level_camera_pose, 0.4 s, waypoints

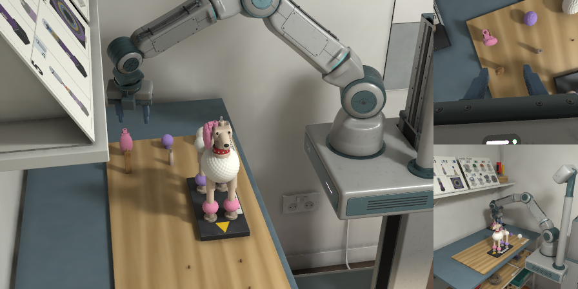R -217 856 1517, 0 95 32, 100 1 -4, 55. Camera 1037, 0 53 85, 100 0 0
R446714629500595532600501496055

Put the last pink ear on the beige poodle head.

R437730642494593537598500517055
